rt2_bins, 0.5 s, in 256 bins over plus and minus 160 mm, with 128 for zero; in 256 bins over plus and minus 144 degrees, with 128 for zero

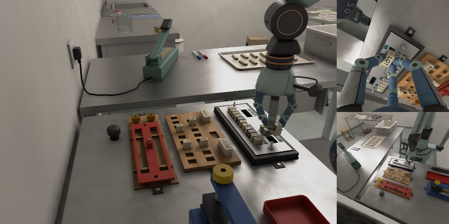R 265 -49 69, -3 0 -100, 99 10 -3, 13, tips 0 -27 150, 7 4 146, -7 4 146. Base. Camera 560 527 420, -6 -89 -46, -100 8 -3

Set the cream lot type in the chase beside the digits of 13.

0 130 127 120 128 128 128 255 128 128 128 128 128 128 128 128 128 128 128 128
